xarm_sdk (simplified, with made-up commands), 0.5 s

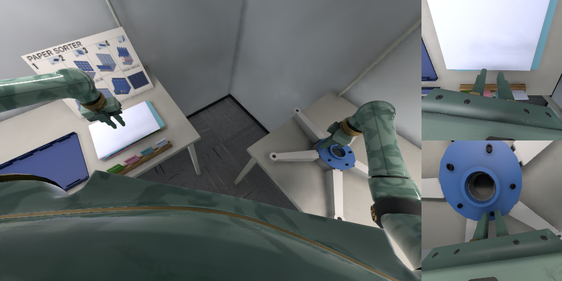R 474 -426 65, 0 0 -100, -86 51 0, 16. L 366 454 128, 0 0 -100, 53 -85 0, 24. Base. Camera 114 12 617, 45 9 -89, 19 -98 0
right.set_servo_cartesian([474.1, -426.0, 65.1, 179.7, 0.0, -120.6])
right.set_gripper_position(120)
left.set_servo_cartesian([365.9, 454.1, 128.2, -180.0, -0.2, 32.0])
left.set_gripper_position(188)
base.move(0.0, 0.0, 0.0)

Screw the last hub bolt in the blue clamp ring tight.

right.set_servo_cartesian([474.4, -426.7, 65.1, 179.9, 0.0, -89.0])
left.set_servo_cartesian([365.9, 454.2, 128.1, -180.0, -0.2, 32.0])
base.move(-0.1, 0.1, 0.0)
